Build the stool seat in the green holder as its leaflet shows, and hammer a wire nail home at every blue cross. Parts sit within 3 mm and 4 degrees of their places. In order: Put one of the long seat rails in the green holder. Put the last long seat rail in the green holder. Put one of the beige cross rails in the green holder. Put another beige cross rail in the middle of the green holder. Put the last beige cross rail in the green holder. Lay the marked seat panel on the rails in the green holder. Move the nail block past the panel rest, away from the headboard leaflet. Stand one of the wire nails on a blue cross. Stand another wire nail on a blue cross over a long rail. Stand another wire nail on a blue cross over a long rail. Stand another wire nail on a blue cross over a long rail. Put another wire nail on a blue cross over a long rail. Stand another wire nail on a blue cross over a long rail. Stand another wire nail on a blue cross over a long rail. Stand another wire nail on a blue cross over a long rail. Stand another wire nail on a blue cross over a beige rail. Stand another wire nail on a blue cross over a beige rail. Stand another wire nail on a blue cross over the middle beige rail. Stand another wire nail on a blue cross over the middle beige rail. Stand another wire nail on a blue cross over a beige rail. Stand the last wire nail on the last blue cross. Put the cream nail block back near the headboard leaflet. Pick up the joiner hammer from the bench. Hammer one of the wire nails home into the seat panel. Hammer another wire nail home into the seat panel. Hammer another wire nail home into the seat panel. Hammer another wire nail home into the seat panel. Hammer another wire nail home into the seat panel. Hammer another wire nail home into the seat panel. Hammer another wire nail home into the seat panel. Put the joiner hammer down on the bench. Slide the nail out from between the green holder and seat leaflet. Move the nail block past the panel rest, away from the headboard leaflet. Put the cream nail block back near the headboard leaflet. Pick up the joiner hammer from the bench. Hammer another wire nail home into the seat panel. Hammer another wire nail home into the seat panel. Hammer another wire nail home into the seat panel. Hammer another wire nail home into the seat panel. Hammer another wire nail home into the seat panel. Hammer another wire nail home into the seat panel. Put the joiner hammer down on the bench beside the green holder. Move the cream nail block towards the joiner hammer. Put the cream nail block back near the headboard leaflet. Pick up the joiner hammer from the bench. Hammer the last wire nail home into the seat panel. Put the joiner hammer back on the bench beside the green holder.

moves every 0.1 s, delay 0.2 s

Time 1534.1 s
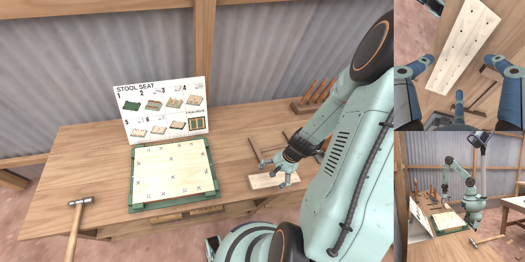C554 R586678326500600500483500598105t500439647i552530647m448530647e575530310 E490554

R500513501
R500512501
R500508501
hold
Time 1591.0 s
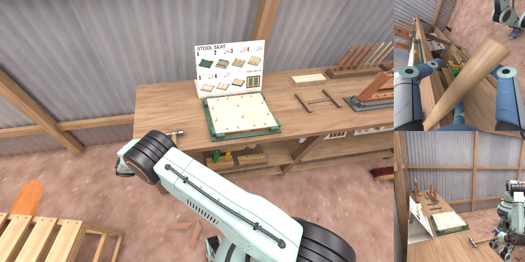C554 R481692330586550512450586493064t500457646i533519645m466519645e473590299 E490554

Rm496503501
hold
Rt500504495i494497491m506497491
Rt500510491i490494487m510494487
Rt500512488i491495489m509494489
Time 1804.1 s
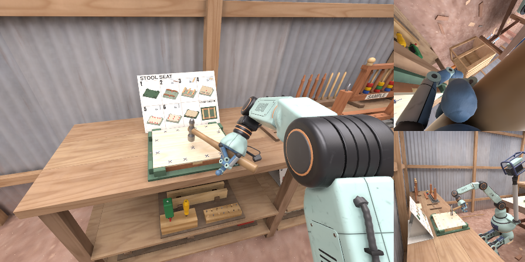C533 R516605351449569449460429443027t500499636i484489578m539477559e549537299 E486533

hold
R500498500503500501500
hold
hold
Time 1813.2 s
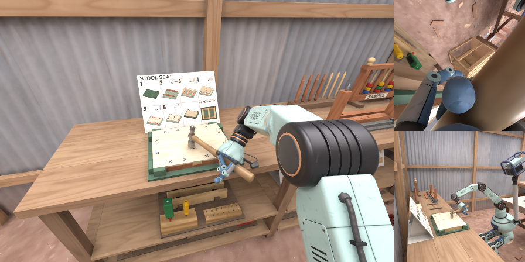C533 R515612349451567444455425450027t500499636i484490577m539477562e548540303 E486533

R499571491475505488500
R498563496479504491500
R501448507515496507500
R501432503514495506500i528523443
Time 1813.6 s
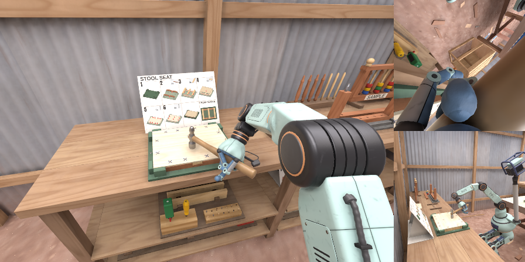C533 R515613350450567445456426450027t500499636i485490577m539477562e548539301 E486533

R500524495489502494500
R498583493473506488500
R499498503499499500500
R504418505521494509500
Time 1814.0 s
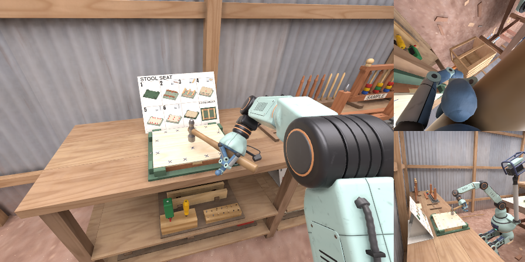C533 R515610350451568445455426449027t500500636i485490578m539477559e548536299 E486533

R499482499500499500500
R499581491473506487500
R498544498485503493500
R502428509520495509500
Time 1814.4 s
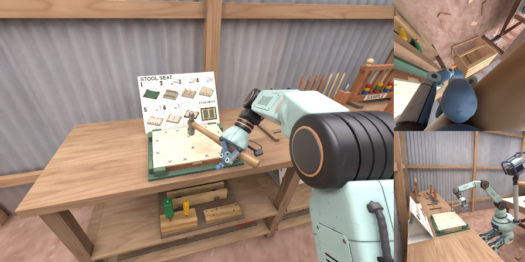C533 R515605351449570449458428444027t500499636i484489578m539477558e549533297 E486533

R500444502510495504500
R499551492481503490500m443527459
R498575494476505489500
R500472505508498505500
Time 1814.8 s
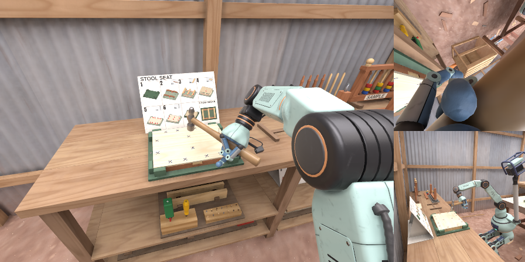C532 R515599352449571452460431440027t500500636i485489578m539477559e549532296 E486533

R503423504518495508500
R500502498494500497500
R498585491472506487500
R499521501492501497500
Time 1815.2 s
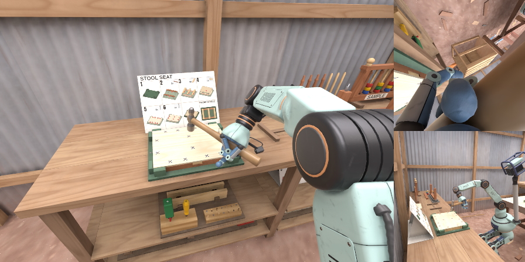C533 R515595352447572455463433436027t500499636i484489578m539477559e549532296 E486533

R504418507523495510500
R499461501505497502500
R498570491475505488500
R498563496479504491500
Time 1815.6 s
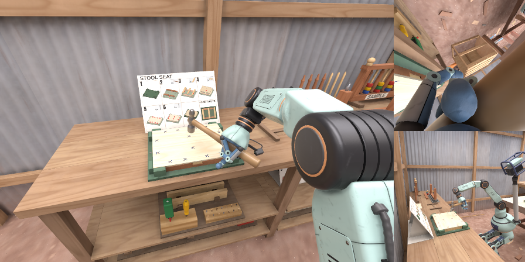C533 R515597352446571455463432437027t500499636i485489578m539477559e549532295 E486533

R501447507515496507500i529523443
R501431503515495506500
R500524496489501494500
R499583493473505488500
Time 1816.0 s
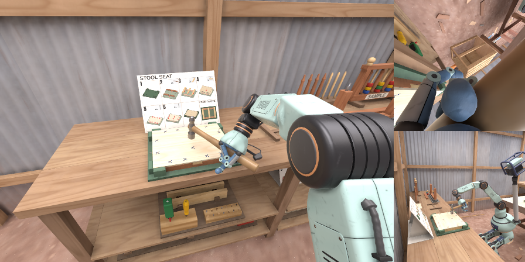C533 R515596352447572455462432437027t500499636i485489578m539477559e549534297 E486533

R499498503500500501500
R503418506522495509500
R499481500500498499500
R498583490472505486500
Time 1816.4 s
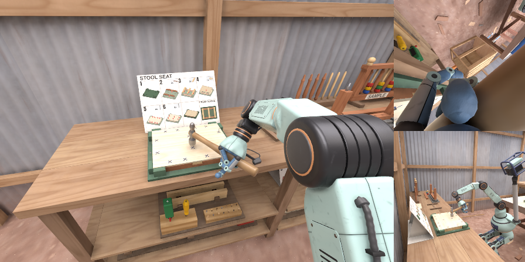C533 R515607350448569450459428444027t500499636i484489578m539477558e549536298 E486533

R498544498485503494500
R503428508520496510500
R500445502509496504500
R499550493481503490500
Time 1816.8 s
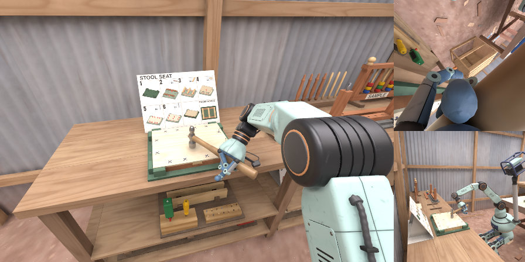C533 R515606350448570450459429443027t500499636i485489578m539477558e548537300 E486533

R498575494476505489500
R501472505508498504500
R503423504518495508500i529523443
R499502498494500497500
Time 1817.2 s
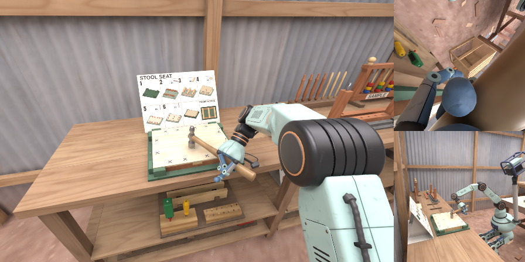C533 R515610350449569448457427446027t500499636i484490578m539477559e548539301 E486533

R498589491471506486500
R498544500486503494500
R503459507510499505500
R501457506505498503500
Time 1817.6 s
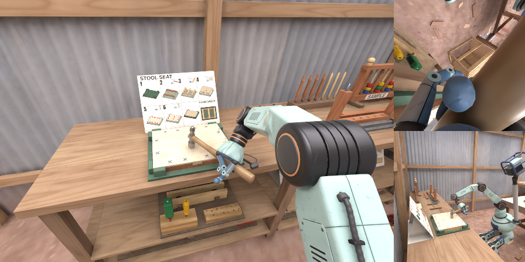C533 R515614350450567446456426449028t500499636i485490577m540477563e548541303 E486533

R501483503500499500500m443528459
R500502500497500499500
R500504500498500499500
R500502500
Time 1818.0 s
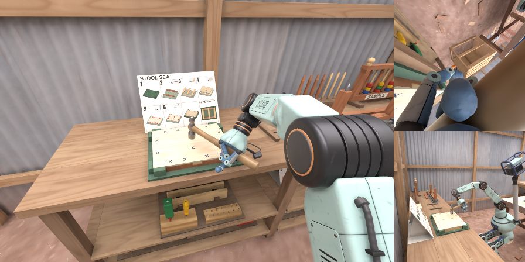C533 R515602352449569449459428443027t500499636i485489578m539477559e549536299 E486533

hold
hold
hold
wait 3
R500466502512498506500
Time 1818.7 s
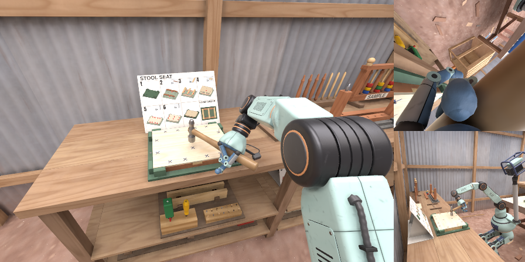C533 R515604352449568448458427445027t500499636i485489578m539477559e548538301 E486533

R499450502517496509500
R499517494497501499500
R497599489472507486500
R498546498487503494500
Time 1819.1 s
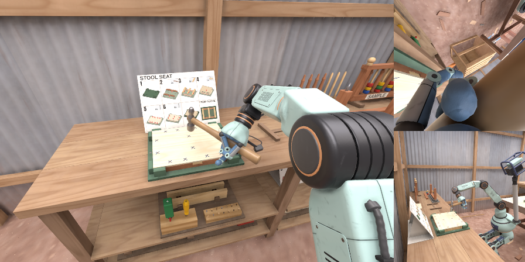C533 R515592352447571454464432436027t500499636i485489578m539477559e549533296 E486533

R502431508521495510500
R500447502510495505500
R499553492481503490500i529523443
R498576494476505489500
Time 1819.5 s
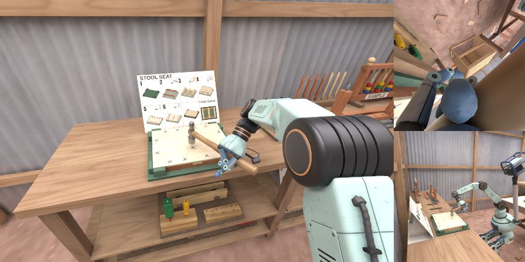C533 R515599352446570452463430439027t500499636i485489578m539477559e549534297 E486533

R500472505507498504500
R503424505517495507500
R500503498494500497500
R498585491472506487500
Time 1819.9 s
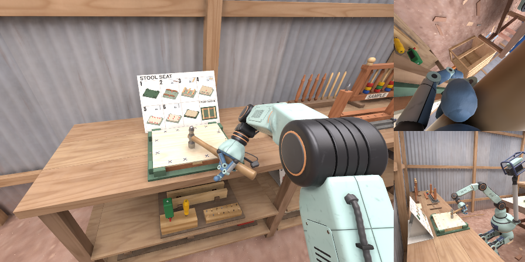C533 R515605351448569450460428443027t500499636i485489578m539477558e549536299 E486533

R498521500492501497500
R504420507522495509500
R500462502505497502500
R498571491475505488500
